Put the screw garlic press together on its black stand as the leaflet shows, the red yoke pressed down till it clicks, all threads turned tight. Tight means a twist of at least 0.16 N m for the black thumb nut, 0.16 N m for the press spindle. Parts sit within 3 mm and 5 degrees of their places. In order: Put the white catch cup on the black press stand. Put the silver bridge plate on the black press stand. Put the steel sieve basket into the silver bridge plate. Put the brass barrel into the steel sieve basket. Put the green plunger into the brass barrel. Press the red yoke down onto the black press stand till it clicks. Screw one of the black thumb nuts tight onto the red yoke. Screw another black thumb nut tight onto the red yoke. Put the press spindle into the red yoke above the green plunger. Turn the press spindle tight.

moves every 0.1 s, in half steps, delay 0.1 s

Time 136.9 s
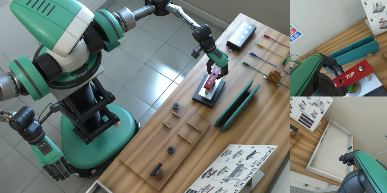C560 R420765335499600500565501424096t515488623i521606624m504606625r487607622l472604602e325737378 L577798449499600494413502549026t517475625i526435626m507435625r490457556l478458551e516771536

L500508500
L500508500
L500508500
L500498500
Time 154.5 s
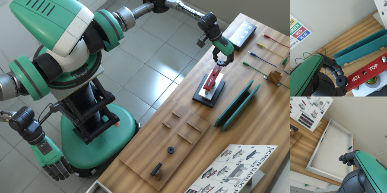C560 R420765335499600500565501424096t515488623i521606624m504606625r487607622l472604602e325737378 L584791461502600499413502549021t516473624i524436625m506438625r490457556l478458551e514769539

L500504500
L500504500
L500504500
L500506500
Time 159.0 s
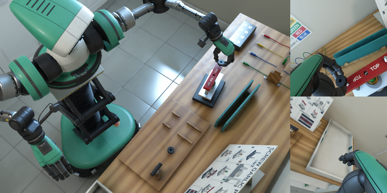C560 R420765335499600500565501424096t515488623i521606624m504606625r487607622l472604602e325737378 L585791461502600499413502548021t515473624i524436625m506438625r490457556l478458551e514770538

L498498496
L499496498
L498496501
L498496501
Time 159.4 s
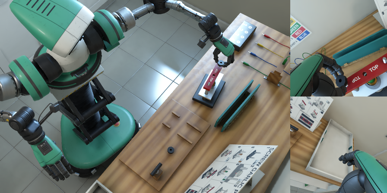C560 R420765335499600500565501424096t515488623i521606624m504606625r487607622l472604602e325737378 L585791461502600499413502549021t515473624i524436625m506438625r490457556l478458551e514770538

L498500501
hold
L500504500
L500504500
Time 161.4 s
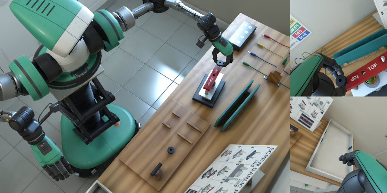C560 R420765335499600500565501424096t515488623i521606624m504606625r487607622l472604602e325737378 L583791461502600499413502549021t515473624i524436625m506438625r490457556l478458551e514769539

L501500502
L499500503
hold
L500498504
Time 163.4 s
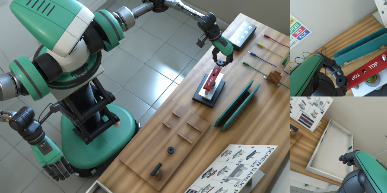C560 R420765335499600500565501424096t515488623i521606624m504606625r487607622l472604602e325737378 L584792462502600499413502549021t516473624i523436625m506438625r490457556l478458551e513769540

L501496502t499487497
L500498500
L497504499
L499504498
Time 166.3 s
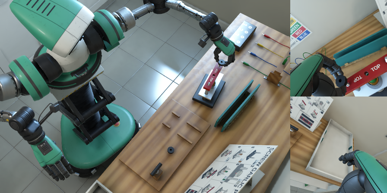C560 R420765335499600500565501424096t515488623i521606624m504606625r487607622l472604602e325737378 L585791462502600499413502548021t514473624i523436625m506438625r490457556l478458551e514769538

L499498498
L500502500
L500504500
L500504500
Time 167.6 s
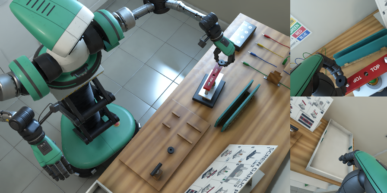C560 R420765335499600500565501424096t515488623i521606624m504606625r487607622l472604602e325737378 L585791461502600499413502549021t514473624i523436625m506438625r490457556l478458551e515770538

hold
hold
L496500502
L495502503
L495506504
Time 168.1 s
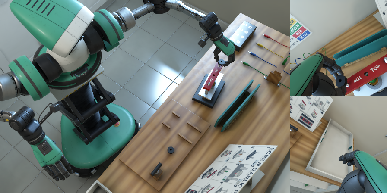C560 R420765335499600500565501424096t515488623i521606624m504606625r487607622l472604602e325737378 L585791461502600499413502548021t514473624i523436625m506438625r490457556l478458551e514769538

L496508502
L498510501
L500512500
L500500500
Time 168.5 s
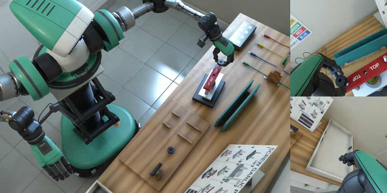C560 R420765335499600500565501424096t515488623i521606624m504606625r487607622l472604602e325737378 L584792462502600499413503548021t514473624i523436625m506437625r490457556l478458551e514769539

hold
hold
L500500500
hold
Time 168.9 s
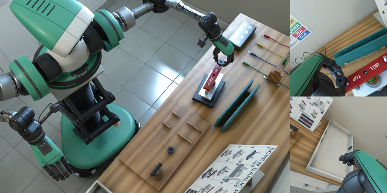C560 R420765335499600500565501424096t515488623i521606624m504606625r487607622l472604602e325737378 L584791462502600499413502548021t514473624i523436625m506437625r490457556l478458551e514769539

hold
hold
L500502500
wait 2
L500504500t502487497i500507498
hold
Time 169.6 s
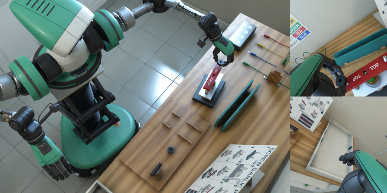C560 R420765335499600500565501424096t515488623i521606624m504606625r487607622l472604602e325737378 L584791462502600499413502549021t514473624i523436625m506437625r490457556l478458551e514769539

L500500500
hold
L501500497
L497496499
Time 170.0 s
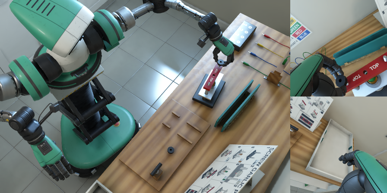C560 R420765335499600500565501424096t515488623i521606624m504606625r487607622l472604602e325737378 L584791462502600499413502549021t515473624i524436625m506438625r490457556l478458551e514769539

hold
L499498503
L502496504
L502498504
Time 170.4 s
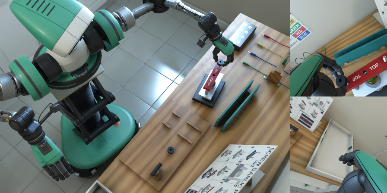C560 R420765335499600500565501424096t515488623i521606624m504606625r487607622l472604602e325737378 L584791462502600499413502549021t515473624i524436625m506438625r490457556l478458551e514769539

hold
L501502502
L500504500
L500504500
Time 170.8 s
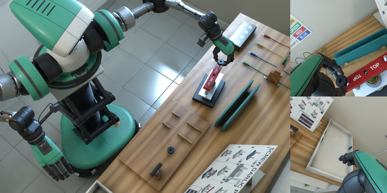C560 R420765335499600500565501424096t515488623i521606624m504606625r487607622l472604602e325737378 L584791462502600499413502549021t515473624i524436625m506438625r490457556l478458551e514769539

L500504500
hold
L500504500
L499504498
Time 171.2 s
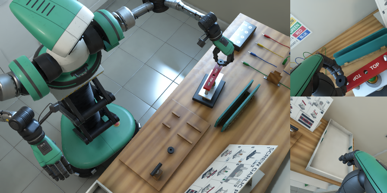C560 R420765335499600500565501424096t515488623i521606624m504606625r487607622l472604602e325737378 L584791462502600499413502548021t515473624i524436625m506438625r490457556l478458551e513769539

L502502499
L503500496
hold
L501498497
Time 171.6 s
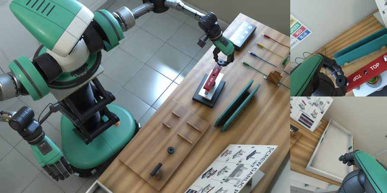C560 R420765335499600500565501424096t515488623i521606624m504606625r487607622l472604602e325737378 L585791462502600499413502549021t515473624i524436625m506438625r490457556l478458551e514769539

L500498496
hold
L497496499
L496496502
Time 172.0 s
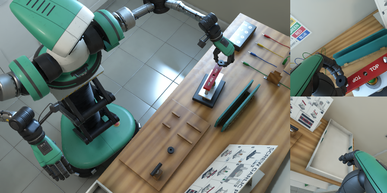C560 R420765335499600500565501424096t515488623i521606624m504606625r487607622l472604602e325737378 L585791461502600499413502549021t515473624i524436625m506438625r490457556l478458551e514770538

hold
L498502501
L500504500
L500504500
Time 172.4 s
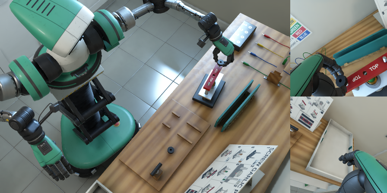C560 R420765335499600500565501424096t515488623i521606624m504606625r487607622l472604602e325737378 L584791461502600499413502548021t515473624i524436625m506438625r490457556l478458551e514769539

L500504500
hold
L500504500
hold
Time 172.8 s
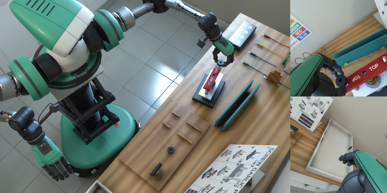C560 R420765335499600500565501424096t515488623i521606624m504606625r487607622l472604602e325737378 L584791461502600499413502548021t515473624i524436625m506438625r490457556l478458551e514769539

L498502501
L498500501
L499500503
L497498504
hold
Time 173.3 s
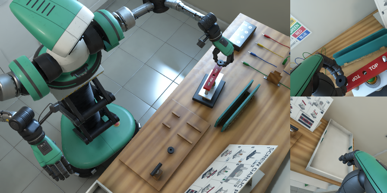C560 R420765335499600500565501424096t515488623i521606624m504606625r487607622l472604602e325737378 L584791462502600499413502549021t515473624i524436625m506438625r490457556l478458551e514769539

hold
L501502502
hold
L500504500
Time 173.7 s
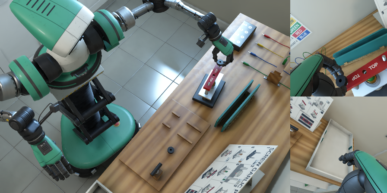C560 R420765335499600500565501424096t515488623i521606624m504606625r487607622l472604602e325737378 L584792462502600499413502549021t515473624i524436625m506438625r490457556l478458551e513769540

L500502500
L500504500
hold
L500504500
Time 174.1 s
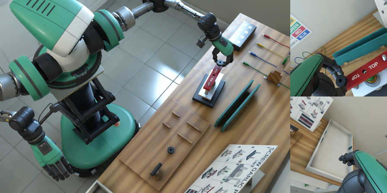C560 R420765335499600500565501424096t515488623i521606624m504606625r487607622l472604602e325737378 L584792462502600499413502549021t515473624i524436625m506438625r490457556l478458551e513769540

L500504500
L500504500
L500504500
L500504500
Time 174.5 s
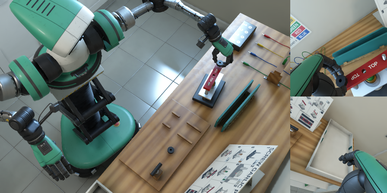C560 R420765335499600500565501424096t515488623i521606624m504606625r487607622l472604602e325737378 L584793462502600499413502549021t515473624i524436625m506438625r490457556l478458551e513769540

L500504500
L500504500
L501504502
L501504502
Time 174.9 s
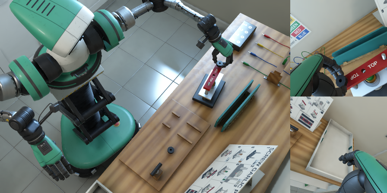C560 R420765335499600500565501424096t515488623i521606624m504606625r487607622l472604602e325737378 L584794462502600499413502549021t515474624i524436625m506438625r490457556l478458551e513768540

L500504500
L500504500
L500506500
hold
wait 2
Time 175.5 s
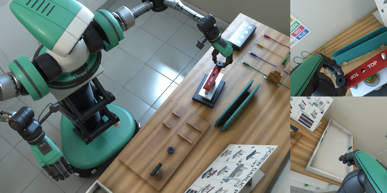C560 R420765335499600500565501424096t515488623i521606624m504606625r487607622l472604602e325737378 L584794462502600499413502549021t516474624i524436625m506438625r490457556l478458551e513768540

hold
hold
L500500500
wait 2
Lt500487497i498507497m500505498
hold
Lt500492498i499505498m500503499
L498498501t500498500i501501500m500501500
L500496509t500501500i501499501m500499500
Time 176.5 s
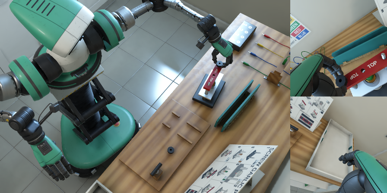C560 R420765335499600500565501424096t515488623i521606624m504606625r487607622l472604602e325737378 L584794462502600499413502549022t515474624i523436625m506437625r490457556l478458551e513768540

L504496531t500502500m500499500
L504498545t500502500i500499500m500499500
L487498524t500503500i499500499m500497500
L471500485t500501500
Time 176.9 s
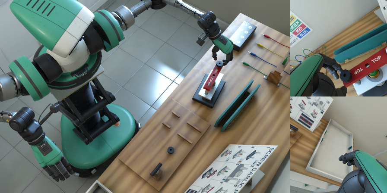C560 R421765335499600500565501424096t515488623i521606624m504606625r487607622l472604602e325737378 L584794467502600499412502548029t515476624i524429626m506436625r490457556l478458551e509765544

L473500448
L488500433i500509498
L509498445i500511498
L525498477i500504499m501505499
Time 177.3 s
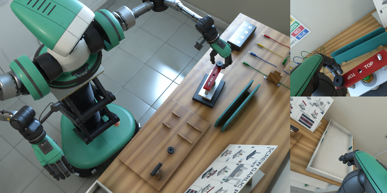C560 R421765335499600500565501424096t515488623i521606624m504606625r487607622l472604602e325737378 L582794458502600499413502548029t515476624i523433625m506432626r490457556l478458551e515770538

L534498524i500498500m500499499r500501502l500501502
L526500554i500497501r500503503l501502503
L508500567t496497500m500497500r500502503
L487502553500500500500t492493499l501501502
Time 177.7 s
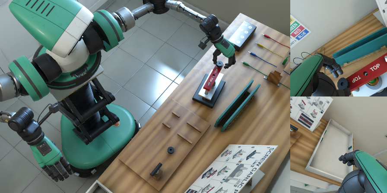C560 R420765335499600500565501424096t515488623i521606624m504606625r487607622l472604602e325737378 L586794465502600499412502548032t517479625i523431625m506432625r490459559l479460554e512768541

L468502515t497496499r500500502l500500502
L464498475t500499500l500500503
L474498446r500500502l500500503
L489500430r500500502
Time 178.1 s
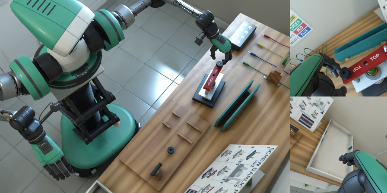C560 R421765336499600500565501424096t515488623i521606624m504606625r487607622l472604602e325737378 L582794464502600499412502548034t515476624i523424626m506430625r490459561l478460557e511766543

L511500448i501509499r500500502
L528498480i501502500r500500502l500500501
L534498524r500500502
L525500552i500499500r500500502l500500501
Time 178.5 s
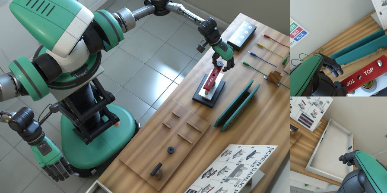C560 R420765335499600500565501424096t515488623i521606624m504606625r487607622l472604602e325737378 L585794458501600499413501549032t520479625i524432626m506431625r490459564l478460558e516771536

L508500567t495497499
L488502554t492493499l501501501
L468502515
L464500475t500499500r500500501
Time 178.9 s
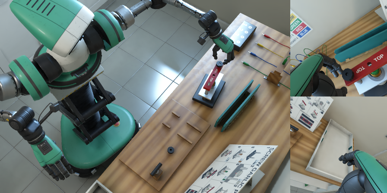C560 R421765336499600500565501424096t515488623i521606624m504606625r487607622l472604602e325737378 L584794468502600499412502548030t514475624i524430626m506431625r490459565l479461559e509765544

L473498444
L489500430
L511498448i500509499
L529498482i500502500
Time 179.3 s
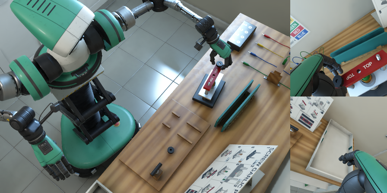C560 R420765335499600500565501424096t515488623i521606624m504606625r487607622l472604602e325737378 L582794457501600499413501549030t515475624i524431626m506430625r490460566l479461559e515770538

L534498526
L526500554i500499500
L507502565
L487502553t491493499
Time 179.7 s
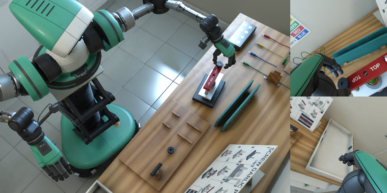C560 R420765335499600500565501424096t515488623i521606624m504606625r487607622l472604602e325737378 L586794465501600499412502548032t517478625i524431626m506431625r490460566l479461559e512768541

L468502515t497497499
L465498477t500499500
L473500444
L489502430t501501500
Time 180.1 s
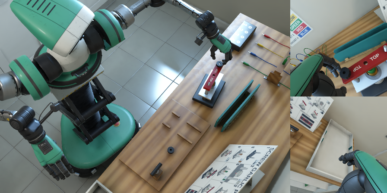C560 R421765336499600500565501424096t515488623i521606624m504606625r487607622l472604602e325737378 L582794464502600499412502548033t514475624i524424626m506430625r490460566l479461559e511766543

L511500448i500509499
L528498480i500502500
L534498524
L526500554i500499500
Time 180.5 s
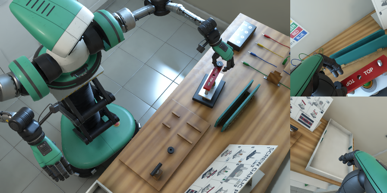C560 R420765335499600500565501424096t515488623i521606624m504606625r487607622l472604602e325737378 L585794458501600499413501549033t519479625i524432626m506431625r490460566l479461559e515771536

L508500567t496496500
L487502553t493493499
L467502514
L463500478t500499500
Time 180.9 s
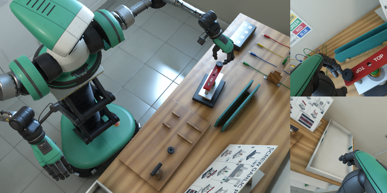C560 R421765336499600500565501424096t515488623i521606624m504606625r487607622l472604602e325737378 L584794468502600499412502548030t514475624i524430626m506431625r490460566l479461559e509764545

L474498446t501501500
L489500430i501507499
L512500446i501510498
L528500480i500503499
